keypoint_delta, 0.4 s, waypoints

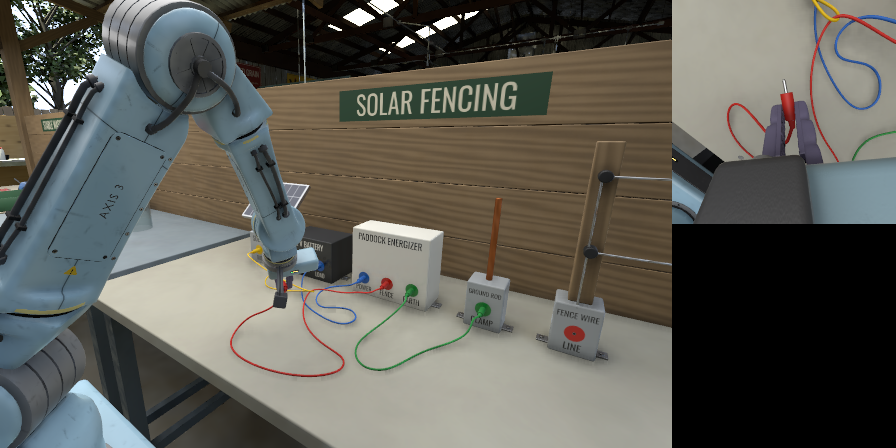R -122 318 686, -8 85 52, 94 -10 32, 11. Base. Camera 427, 0 25 97, 100 0 0

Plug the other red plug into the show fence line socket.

R499500500511499504490501497 B500482500
